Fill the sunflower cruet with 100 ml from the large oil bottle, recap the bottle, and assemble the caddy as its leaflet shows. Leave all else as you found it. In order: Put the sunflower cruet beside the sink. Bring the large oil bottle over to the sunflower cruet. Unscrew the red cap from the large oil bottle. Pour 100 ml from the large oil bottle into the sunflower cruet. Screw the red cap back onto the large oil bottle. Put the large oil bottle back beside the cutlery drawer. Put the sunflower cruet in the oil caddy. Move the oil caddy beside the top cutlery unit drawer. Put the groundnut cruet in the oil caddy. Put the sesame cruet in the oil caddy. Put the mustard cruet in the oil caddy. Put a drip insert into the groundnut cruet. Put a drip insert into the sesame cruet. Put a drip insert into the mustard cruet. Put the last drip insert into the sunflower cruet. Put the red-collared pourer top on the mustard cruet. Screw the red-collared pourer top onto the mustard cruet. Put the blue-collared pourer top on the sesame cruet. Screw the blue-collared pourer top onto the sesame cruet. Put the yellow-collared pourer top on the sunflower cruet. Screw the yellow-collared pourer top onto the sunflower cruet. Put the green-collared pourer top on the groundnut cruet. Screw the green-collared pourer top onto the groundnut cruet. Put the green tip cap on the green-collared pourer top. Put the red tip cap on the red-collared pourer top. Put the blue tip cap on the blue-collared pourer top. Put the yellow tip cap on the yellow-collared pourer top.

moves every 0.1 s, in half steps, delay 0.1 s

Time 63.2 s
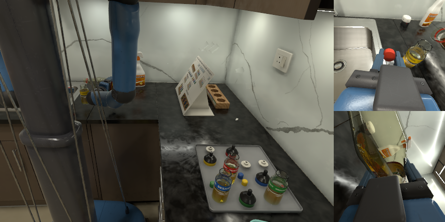C529 R418622555519504598517401500078e457587445 L353633549525538589596500473031e360585424

R500492500500500496500
R500488500499500493500
R501488498500500491500
R501490498502500492500
R500490500502500492500
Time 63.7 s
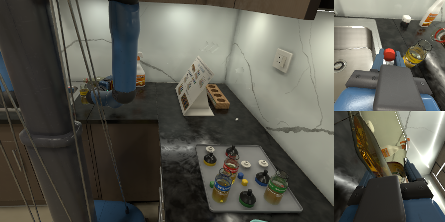C529 R418621554520503598512401501078e458587445 L353633549525538589596500473031e360585424

R500490500500500491500
R500490500499500493500
R500490500501500494500
R500488500502500492500
R501488498500500491500
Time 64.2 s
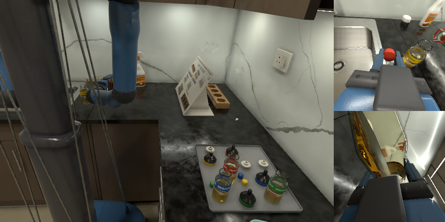C529 R418618555520501598505400500078e458587445 L353633549525538589596500473031e360585424

R501490498
R498490499500500496500
R498490499
R500492500502500496500
R500496500
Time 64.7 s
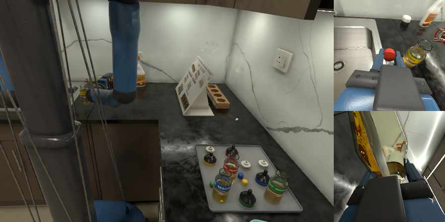C529 R418616555520500598500400500078e459587444 L353633549525538589596500473031e360585424

hold
hold
hold
hold
hold
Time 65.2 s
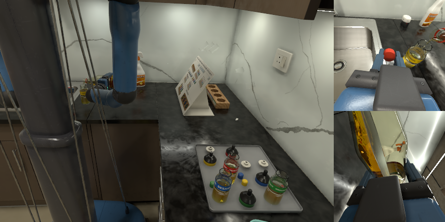C529 R418616555520500598499400500078e459587444 L353633549525538589596500473031e360585424

hold
hold
hold
hold
hold
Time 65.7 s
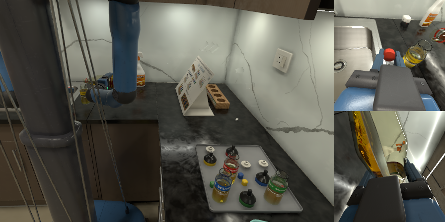C529 R418616555520500598499400500078e459587444 L353633549525538589596500473031e360585424

hold
hold
R500496500
R500496500499500497500
hold
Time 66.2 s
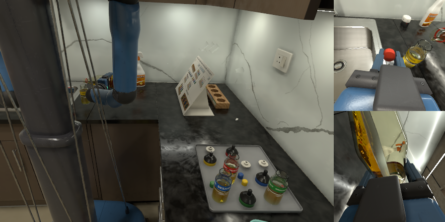C529 R418616555520500598498400500078e459587444 L353633549525538589596500473031e360585424

R501498498500500500500
hold
hold
hold
hold
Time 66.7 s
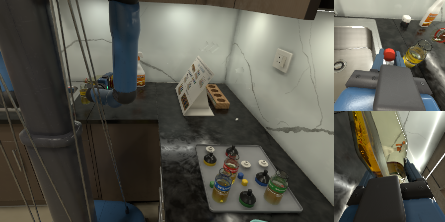C529 R418616555520500598498400500078e459587444 L353633549525538589596500473031e360585424

hold
hold
hold
hold
hold
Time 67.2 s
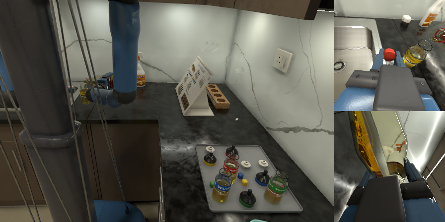C529 R418616555520500598498400500078e459587444 L353633549525538589596500473031e360585424

hold
hold
R500506500500500504500
R500514500501500512500
R501518498501500516500
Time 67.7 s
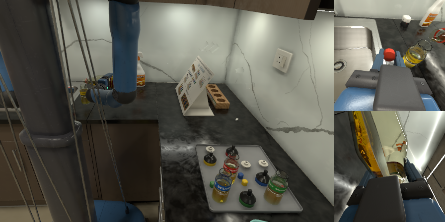C529 R418617555520500598501400500078e459587444 L353633548525538589596500473031e360585424

R501520498500500518500
R500518500499500515500
R498514499498500513500
R498510499500500509500
R500504500500500504500
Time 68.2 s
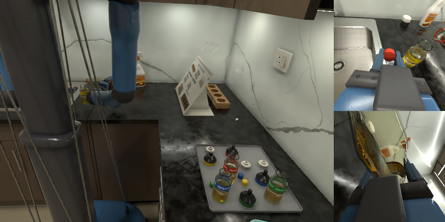C529 R418622555519504598516401501078e458587445 L353633549525538589596500473031e360585424

R501500498
R501500498500500500500
hold
hold
hold
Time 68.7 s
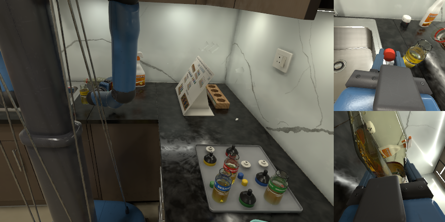C529 R418623555519504598517402501078e457587445 L353633549525538589596500473031e360585424

hold
hold
hold
hold
hold
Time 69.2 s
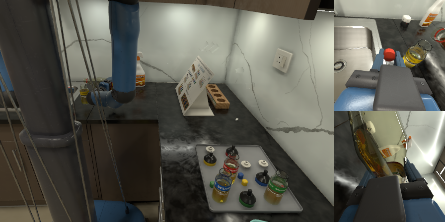C529 R418623555519504598517402501078e457587445 L353633549525538589596500473031e360585424

R512484504500498500500
R523472512501496503500
R529474519501492507500
R529478523501488512500 L503494499501500498500
R528482525499486515500 L504470500496500494500
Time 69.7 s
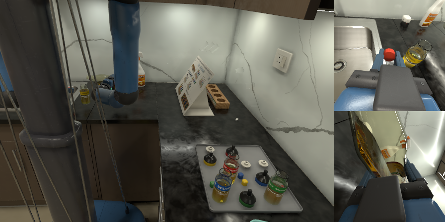C529 R423618559513505599523403502078e462587441 L353632549525538589596500473031e360585424

R526484524499484515500 L509446500492498485500
R521486522497484514500 L524436501483496471500
R518488518498486513500 L542432501477494461500
R517492515496486512500 L556436504472490454500
R516494517495486513500 L567446505465488449500
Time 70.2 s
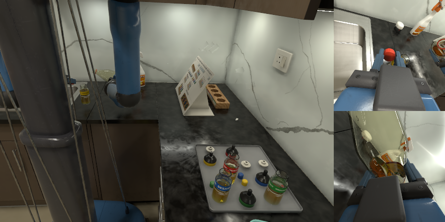C529 R429615564499508600535407508078e464587438 L360617549531544584594473479031e359584422

R517494520495486513500 L572450505463488445500
R517494520494486513500 L573450506458484445500
R518492518494486513500 L576450505455482444500
R517488520495484513500 L580450505450480444500
R519486521495482513500 L582448506445478445500
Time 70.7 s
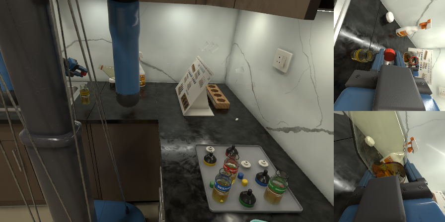C529 R434613571481512597547414520078e463587438 L383602550546556569564425518031e354586432

R524488523495482515500 L585444505442476446500
R527490527494482517500 L588444504440474450500
R527492527493482514500 L587444506442474455500
R528498525494484513500 L582446506447476462500
R521508517496490507500 L569456506458482472500
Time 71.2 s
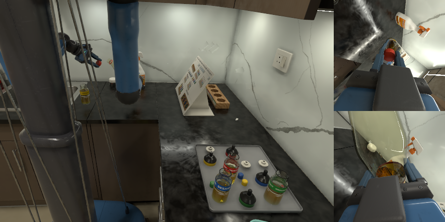C529 R441611578462514591555424534078e462587446 L406587552559565548519431570031e357586454

R510512507498496504500 L558466505469486482500
R502510501 L540482505481492488500
R499506497500498500500 L525496504492496494500
R499504497 L514502503497498496500
L508502502
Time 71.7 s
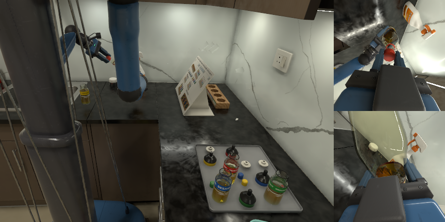C529 R442614579459514590556426537078e462587448 L416583554562567542507442581031e360585463

L505500503498500499500
hold
hold
hold
hold
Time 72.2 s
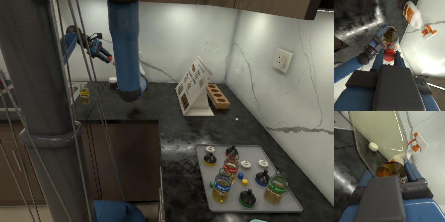C529 R443615579459514590556426537078e462587449 L417583554562567541506443582031e361584464

hold
hold
R500498500
hold
hold
